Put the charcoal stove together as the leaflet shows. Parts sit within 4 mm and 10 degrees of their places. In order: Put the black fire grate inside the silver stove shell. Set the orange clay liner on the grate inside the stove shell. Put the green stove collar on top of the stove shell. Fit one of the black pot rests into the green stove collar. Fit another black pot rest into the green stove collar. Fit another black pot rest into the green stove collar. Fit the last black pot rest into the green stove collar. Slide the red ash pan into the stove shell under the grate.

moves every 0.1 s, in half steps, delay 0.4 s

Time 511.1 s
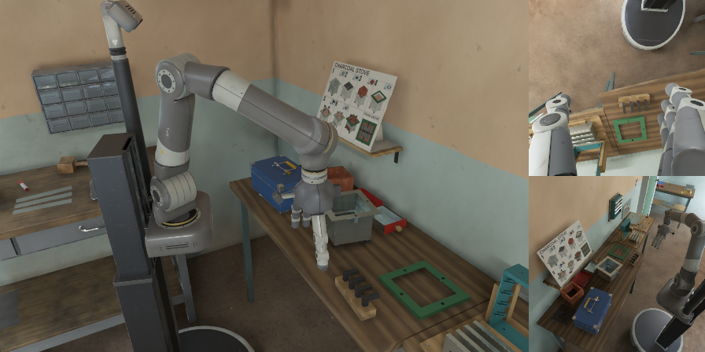C526 R524647453500600500488500599152t500408676i530590678m500590678r470590678e442549501

hold
B502500504
B508500513
B517500527
B525501540
R504502504 B532501552
R501500504 B537502559
B541503567
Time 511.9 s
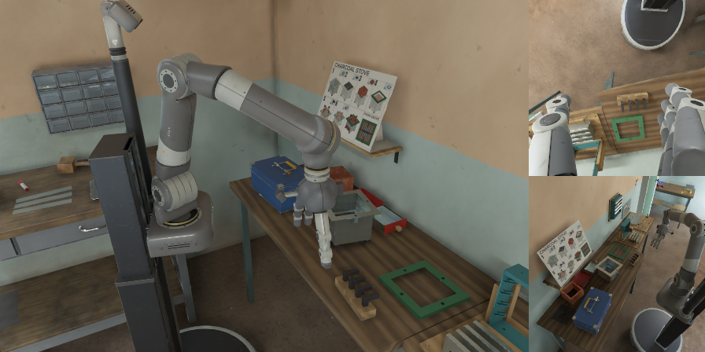C526 R527647456500600500485500599152t500408676i530590678m500590678r470590678e444549501

R503500503 B545503572
B546503572
B546503573
B544503571
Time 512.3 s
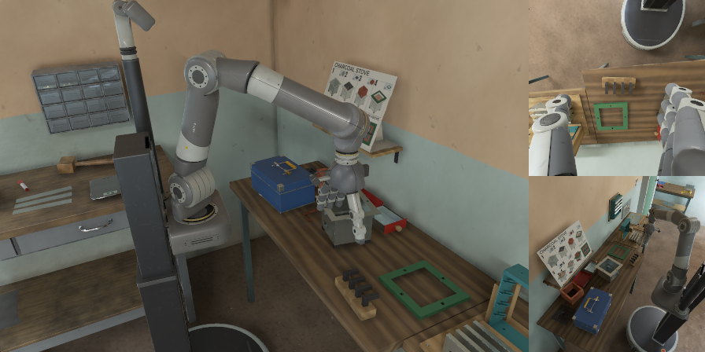C526 R551647480500600500469500595152t500408676i530590678m500590678r470590678e459549510

B541503565
B536502557
B530502547
B524501537
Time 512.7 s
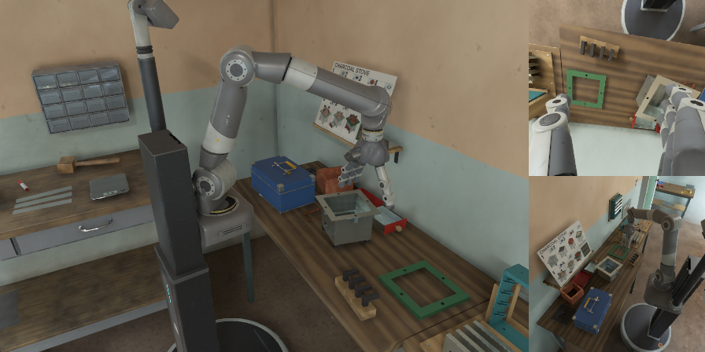C526 R575647519500600500448500585152t500408676i530590678m500590678r470590678e479549527

R497498497 B516501525
B507501512
R499498493
hold
